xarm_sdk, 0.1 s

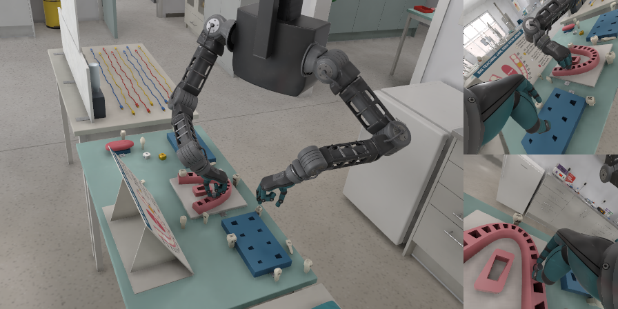R 390 41 61, -1 0 -100, -74 67 1, 10, tips 16 26 124, 16 57 126, 6 44 70, -10 41 63. L 419 279 170, 1 -1 -100, -51 86 -1, 28, tips 15 -17 124, 15 -77 125, 6 -44 74, -10 -40 66. Base. Camera 1443 750 1082, -71 -44 -55, -58 81 9
right.set_servo_cartesian([389.7, 40.8, 60.9, 179.6, -0.1, -132.3])
right.set_gripper_position(87)
right.move_thumb(15.5, 25.6, 124.4)
right.move_index(16.2, 56.8, 126.5)
right.move_middle(6.3, 44.2, 70.4)
right.move_ring(-9.9, 41.1, 62.5)
left.set_servo_cartesian([418.8, 279.5, 170.2, -179.4, 0.4, -149.3])
left.set_gripper_position(249)
left.move_thumb(14.7, -17.0, 124.3)
left.move_index(14.9, -76.7, 125.1)
left.move_middle(6.0, -43.6, 74.5)
left.move_ring(-9.9, -40.1, 65.9)
base.move(0.0, 0.0, 0.0)

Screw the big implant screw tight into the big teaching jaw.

right.set_servo_cartesian([389.9, 40.9, 61.1, 179.7, 0.0, -132.3])
right.set_gripper_position(114)
right.move_thumb(9.4, 24.6, 124.5)
right.move_index(20.7, 59.3, 126.4)
right.move_middle(6.3, 44.1, 69.5)
right.move_ring(-9.9, 41.1, 61.7)
left.set_servo_cartesian([418.8, 279.6, 170.3, -179.4, 0.4, -149.3])
left.set_gripper_position(252)
left.move_thumb(14.9, -17.0, 124.3)
left.move_index(14.6, -76.1, 125.1)
left.move_middle(6.0, -43.6, 74.6)
left.move_ring(-9.9, -40.0, 66.2)
base.move(-0.1, 0.0, 0.0)
